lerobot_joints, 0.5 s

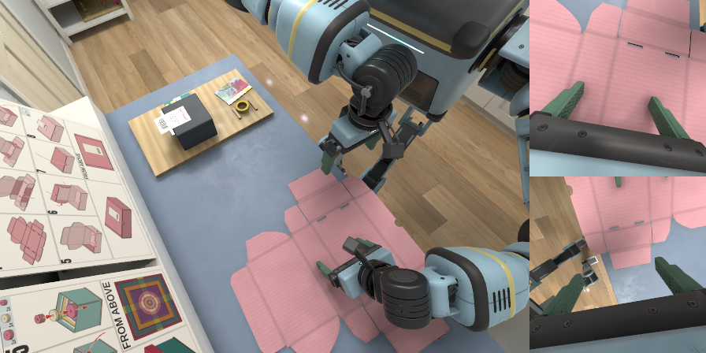R joints 142 -4 -96 91 109 -83 15, 401 108 176, 5 -1 -100, 98 -21 5, 110. L joints 87 48 -58 88 101 -84 -72, 525 229 19, -14 -55 -82, -97 25 0, 100. Torso joints 364. Camera 724 238 687, -28 -38 -88, -73 68 -6
{"right_j1.pos": 141.7, "right_j2.pos": -4.2, "right_j3.pos": -96.0, "right_j4.pos": 91.3, "right_j5.pos": 108.9, "right_j6.pos": -82.9, "right_j7.pos": 15.1, "right_grip.pos": 100, "left_j1.pos": 86.6, "left_j2.pos": 48.3, "left_j3.pos": -57.7, "left_j4.pos": 87.6, "left_j5.pos": 101.2, "left_j6.pos": -83.8, "left_j7.pos": -72.5, "left_grip.pos": 91, "t1.pos": 364.0}

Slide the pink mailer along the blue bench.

{"right_j1.pos": 141.7, "right_j2.pos": -4.2, "right_j3.pos": -96.0, "right_j4.pos": 91.2, "right_j5.pos": 108.9, "right_j6.pos": -82.9, "right_j7.pos": 15.0, "right_grip.pos": 100, "left_j1.pos": 87.6, "left_j2.pos": 42.9, "left_j3.pos": -58.9, "left_j4.pos": 85.9, "left_j5.pos": 98.6, "left_j6.pos": -82.8, "left_j7.pos": -68.7, "left_grip.pos": 91, "t1.pos": 363.8}
